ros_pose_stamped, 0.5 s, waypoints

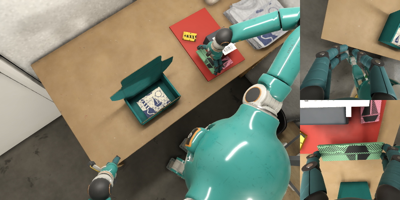R 301 -418 71, 3 0 -100, -93 37 -3, 126, tips 0 -80 142, 12 83 140, -12 83 141. L 382 270 151, 18 -25 -95, -6 -97 24, 10, tips 0 14 145, 12 -13 147, -12 -12 147. Base. Camera 271 154 1112, 14 -21 -97, -82 -57 0
right_pose: {position: {x: 0.3013, y: -0.4177, z: 0.0711}, orientation: {x: -0.561, y: 0.828, z: -0.011, w: 0.013}}
right_gripper: {position: 0.1261}
right_thumb: {thumb_x: 0.0000, thumb_y: -0.0803, thumb_z: 0.1420}
right_index: {index_x: 0.0115, index_y: 0.0829, index_z: 0.1403}
right_middle: {middle_x: -0.0115, middle_y: 0.0827, middle_z: 0.1415}
left_pose: {position: {x: 0.3820, y: 0.2703, z: 0.1506}, orientation: {x: 0.988, y: -0.017, z: 0.092, w: 0.124}}
left_gripper: {position: 0.0097}
left_thumb: {thumb_x: 0.0000, thumb_y: 0.0139, thumb_z: 0.1455}
left_index: {index_x: 0.0115, index_y: -0.0133, index_z: 0.1466}
left_middle: {middle_x: -0.0115, middle_y: -0.0125, middle_z: 0.1467}
base: {forward: 0.0000, left: 0.0000, turn_left: 0.000}

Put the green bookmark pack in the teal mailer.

right_pose: {position: {x: 0.3049, y: -0.3625, z: 0.1003}, orientation: {x: -0.736, y: 0.677, z: -0.009, w: 0.015}}
right_thumb: {thumb_x: 0.0000, thumb_y: -0.0705, thumb_z: 0.1456}
right_index: {index_x: 0.0115, index_y: 0.0767, index_z: 0.1431}
right_middle: {middle_x: -0.0115, middle_y: 0.0727, middle_z: 0.1459}
left_pose: {position: {x: 0.3821, y: 0.2701, z: 0.1504}, orientation: {x: 0.988, y: -0.017, z: 0.091, w: 0.124}}
left_gripper: {position: 0.0099}
left_thumb: {thumb_x: 0.0000, thumb_y: 0.0141, thumb_z: 0.1455}
left_index: {index_x: 0.0115, index_y: -0.0137, index_z: 0.1467}
left_middle: {middle_x: -0.0115, middle_y: -0.0127, middle_z: 0.1468}
base: {forward: 0.0000, left: 0.0001, turn_left: 0.000}
